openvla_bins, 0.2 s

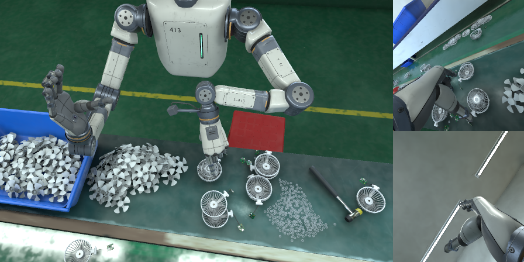R -242 -96 619, 72 -38 -58, -69 -45 -57, 96, tips 15 -12 123, 21 106 124, 4 106 126, -12 107 122, -28 104 102. L 40 80 929, 4 51 86, -21 -84 50, 72, tips 15 12 123, 15 -106 124, 6 -43 74, -10 -40 66, -21 -39 59. Camera 1006, -5 -51 -86

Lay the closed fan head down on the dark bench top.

done
